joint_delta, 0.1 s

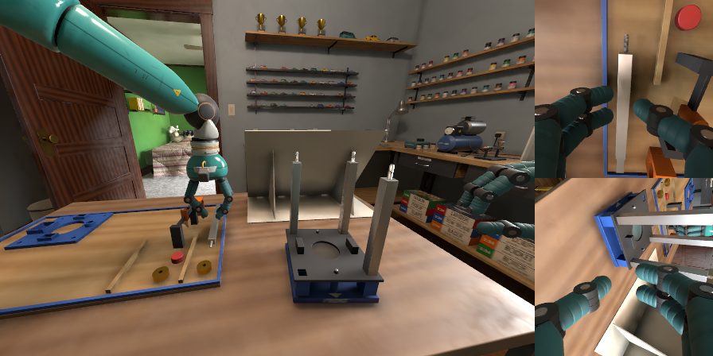R joints 57 65 -45 84 -53 65 107, 515 -187 159, 3 81 -59, 2 59 81, 22, tips 0 -20 146, 12 19 146, -12 19 146. L joints 103 62 -112 84 -72 58 154, 527 295 72, -1 0 -100, -48 87 0, 18, tips 0 17 143, 12 -17 145, -12 -17 145. Torso joints 470. Base. Head 19 17. Camera 196 31 285, 90 32 -30, 33 -94 0

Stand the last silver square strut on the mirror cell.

R500500500500500500500499t500500499i500500500m500500500 L483494495507486477514489t500497499i500503499m500503499 B500500500
